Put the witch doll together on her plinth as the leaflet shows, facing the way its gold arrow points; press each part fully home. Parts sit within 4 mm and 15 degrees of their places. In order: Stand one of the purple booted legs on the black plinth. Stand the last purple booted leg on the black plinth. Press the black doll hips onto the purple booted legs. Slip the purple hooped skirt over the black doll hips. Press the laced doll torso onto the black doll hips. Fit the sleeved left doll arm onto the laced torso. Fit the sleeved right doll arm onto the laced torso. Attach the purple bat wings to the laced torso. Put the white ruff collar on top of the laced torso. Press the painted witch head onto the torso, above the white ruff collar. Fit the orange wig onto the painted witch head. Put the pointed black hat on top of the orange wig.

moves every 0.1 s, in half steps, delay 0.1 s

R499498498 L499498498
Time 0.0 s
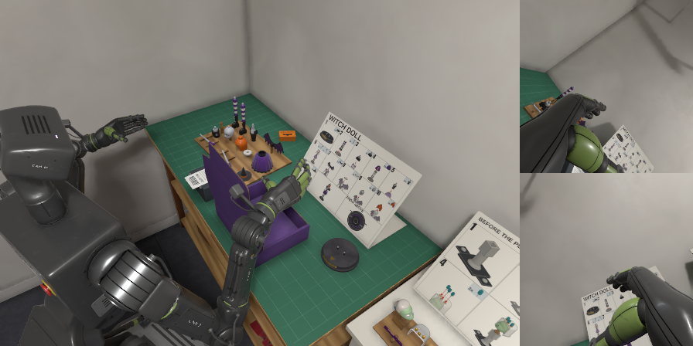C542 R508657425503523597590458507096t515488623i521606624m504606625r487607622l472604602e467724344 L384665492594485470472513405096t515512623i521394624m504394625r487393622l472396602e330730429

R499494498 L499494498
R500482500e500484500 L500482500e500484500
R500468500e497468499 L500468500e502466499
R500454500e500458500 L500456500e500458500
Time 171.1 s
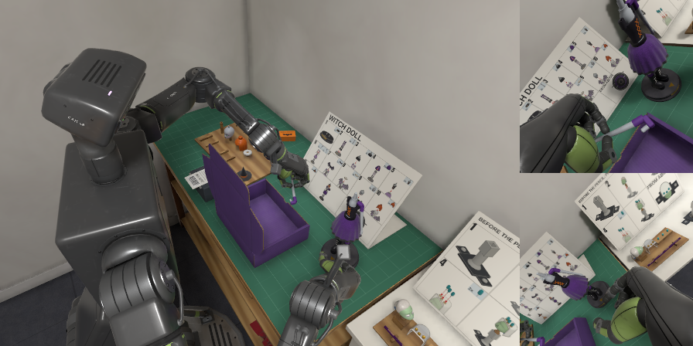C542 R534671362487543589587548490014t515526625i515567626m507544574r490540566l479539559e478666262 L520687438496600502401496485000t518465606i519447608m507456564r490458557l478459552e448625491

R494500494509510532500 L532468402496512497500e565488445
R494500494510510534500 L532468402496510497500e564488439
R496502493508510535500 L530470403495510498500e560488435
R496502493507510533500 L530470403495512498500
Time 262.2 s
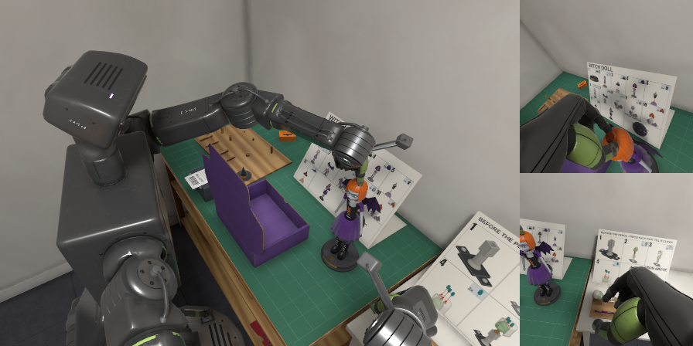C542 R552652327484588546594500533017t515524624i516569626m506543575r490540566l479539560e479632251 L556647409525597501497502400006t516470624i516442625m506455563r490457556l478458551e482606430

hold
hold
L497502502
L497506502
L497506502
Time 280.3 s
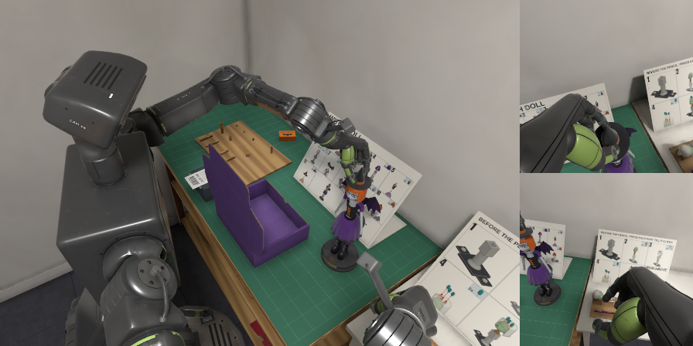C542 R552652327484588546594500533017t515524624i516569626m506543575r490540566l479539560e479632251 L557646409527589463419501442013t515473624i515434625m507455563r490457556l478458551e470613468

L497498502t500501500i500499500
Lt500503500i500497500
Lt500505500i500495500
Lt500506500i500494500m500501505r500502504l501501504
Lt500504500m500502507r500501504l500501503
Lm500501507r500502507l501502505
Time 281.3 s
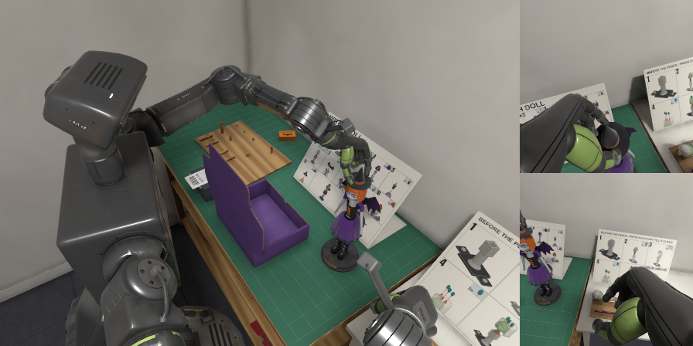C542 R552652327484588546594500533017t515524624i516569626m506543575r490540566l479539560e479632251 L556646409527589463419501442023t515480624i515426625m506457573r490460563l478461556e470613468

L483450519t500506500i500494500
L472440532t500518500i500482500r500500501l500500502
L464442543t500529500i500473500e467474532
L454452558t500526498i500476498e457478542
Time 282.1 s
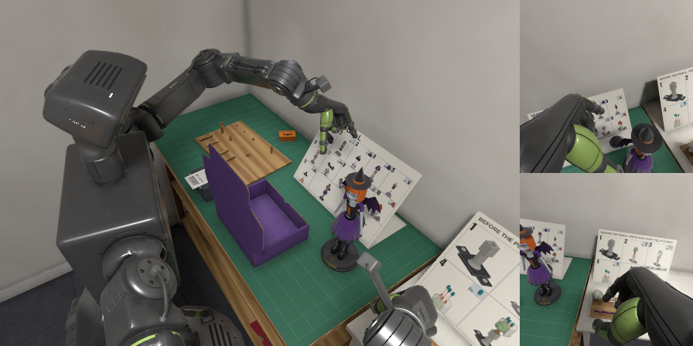C542 R552652327484588546594500533017t515524624i516569626m506543575r490540566l479539560e479632251 L543629427527589463419501442070t515512623i515398625m506457574r490460566l478461560e455606482

L443466566
L450472558
L461478545
L480488525
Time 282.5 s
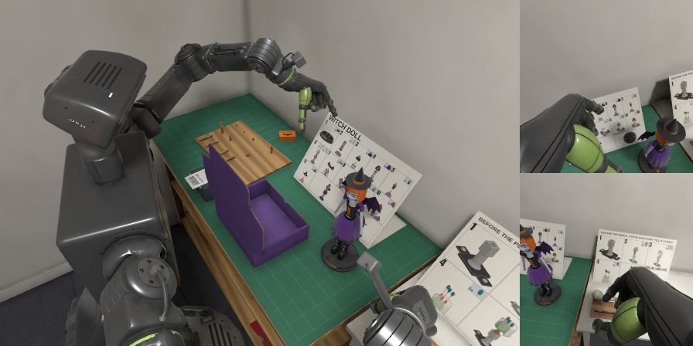C542 R552652327484588546594500533017t515524624i516569626m506543575r490540566l479539560e479632251 L531623441527589463419501442071t515512623i515395624m506457574r490460566l478461560e442607492

L493496508
hold
hold
hold
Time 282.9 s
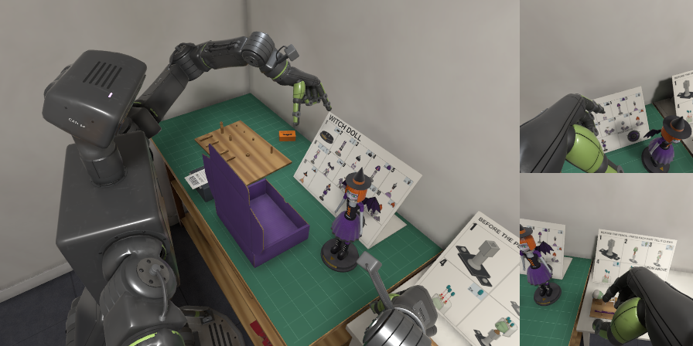C542 R552652327484588546594500533017t515524624i516569626m506543575r490540566l479539560e479632251 L529621444527589463419501442071t515512623i515395624m506457574r490460566l478461560e440607493

hold
hold
hold
hold
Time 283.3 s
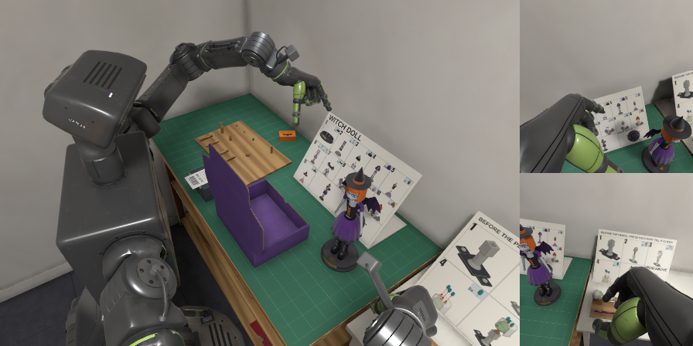C542 R552652327484588546594500533017t515524624i516569626m506543575r490540566l479539560e479632251 L528621444527589463419501442071t515512623i515395624m506457574r490460566l478461560e440607493

hold
hold
hold
hold
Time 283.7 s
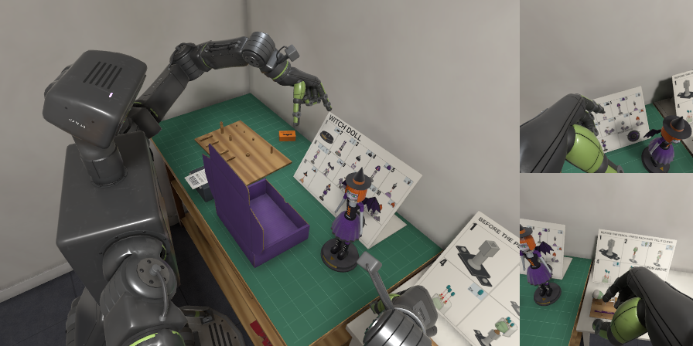C542 R552652327484588546594500533017t515524624i516569626m506543575r490540566l479539560e479632251 L529621444527589463419501442071t515512623i515395624m506457574r490460566l478461560e440607493

done
